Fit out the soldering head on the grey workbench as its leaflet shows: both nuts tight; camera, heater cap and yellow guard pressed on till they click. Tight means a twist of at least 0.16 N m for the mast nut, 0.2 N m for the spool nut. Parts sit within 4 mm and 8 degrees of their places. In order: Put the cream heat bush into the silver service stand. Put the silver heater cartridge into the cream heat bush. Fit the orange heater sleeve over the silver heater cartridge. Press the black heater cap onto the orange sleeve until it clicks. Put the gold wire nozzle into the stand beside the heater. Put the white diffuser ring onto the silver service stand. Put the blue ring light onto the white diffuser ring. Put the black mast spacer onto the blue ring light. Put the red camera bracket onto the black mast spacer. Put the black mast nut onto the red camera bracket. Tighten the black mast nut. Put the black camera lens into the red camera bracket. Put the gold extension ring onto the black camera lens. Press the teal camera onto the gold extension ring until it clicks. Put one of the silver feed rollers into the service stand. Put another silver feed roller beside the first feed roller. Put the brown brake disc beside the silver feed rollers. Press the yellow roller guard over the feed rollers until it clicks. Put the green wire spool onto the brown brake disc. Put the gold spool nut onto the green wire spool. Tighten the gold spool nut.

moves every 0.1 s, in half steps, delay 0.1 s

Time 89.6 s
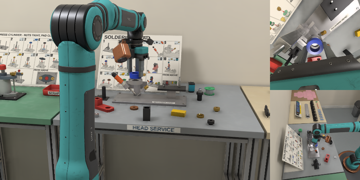C517 R501590599500600500578499437052

R500518498
R500516498
hold
hold
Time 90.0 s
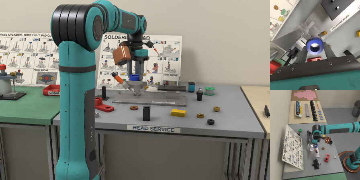C517 R501593599500600499578499437052

hold
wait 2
R499500496500500500510
R499500496500500500509
hold
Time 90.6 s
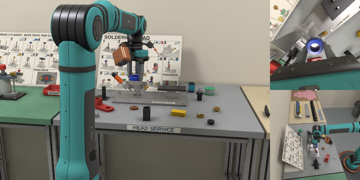C517 R501593599500600499578499437061

hold
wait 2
R500484498
R502470498
R502444491500506500500
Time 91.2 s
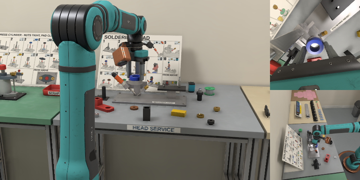C517 R501592599500600499578499437061

R504426481500514500500
R508422453500526500500
R513430423500536500492
R520452397500544500500
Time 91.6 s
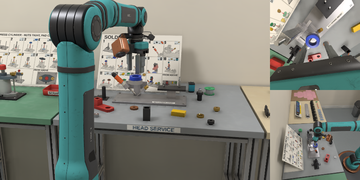C517 R502583595500600499572499431061

R522474380502550500486
R523500376500552500500
R522516378500552500496
R522528380500552500500
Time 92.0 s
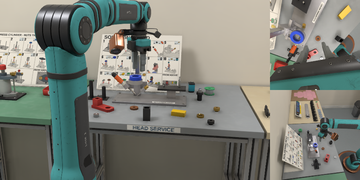C517 R505579578500600500552500415042

R521536383500552500500
R521544383500552500500
R519552385500552500500
R519560393500552500500
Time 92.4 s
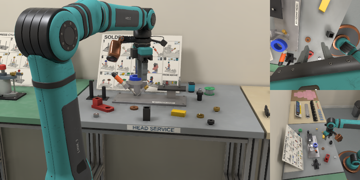C517 R509586558500600500523500403042

R517566402500550500500
R514570419500544500500
R512572436500536500500
R507564457500524500500
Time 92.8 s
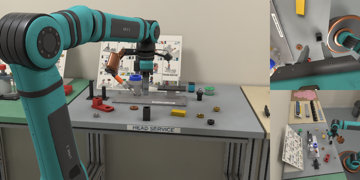C517 R511595545499600500501500400042

R503548477500514500500
R500528490
hold
hold
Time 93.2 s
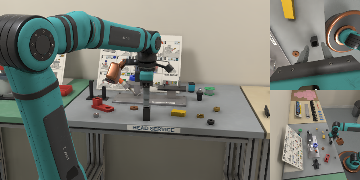C517 R512603542499600500492500400042

R500500498
hold
hold
R500498498
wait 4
R500508500498500498500
R500518500
R500534502
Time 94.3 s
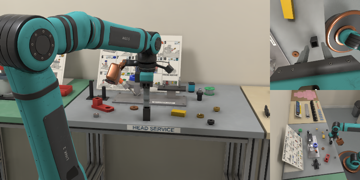C517 R512604541500600500492500400042

R500542500
R500540498
R500530498
hold
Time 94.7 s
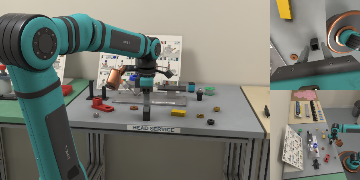C517 R512610542500600499492499400042

R500508498
hold
R500500498500500500460
R498498498500500500460
